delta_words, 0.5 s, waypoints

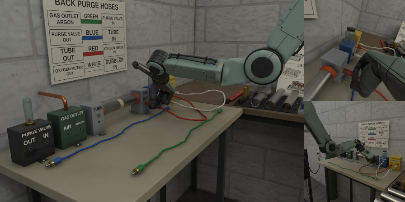R 5 313 1104, -31 93 21, 56 0 83, 0, tips 20 46 129, 25 63 131, 8 54 76, -13 52 67. Base. Camera 1207, 0 25 97, 100 1 0

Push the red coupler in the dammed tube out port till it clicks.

R up 3 near 1 tipaway 0 open 16t502485500i498519499m500498508r500496511 B500500500
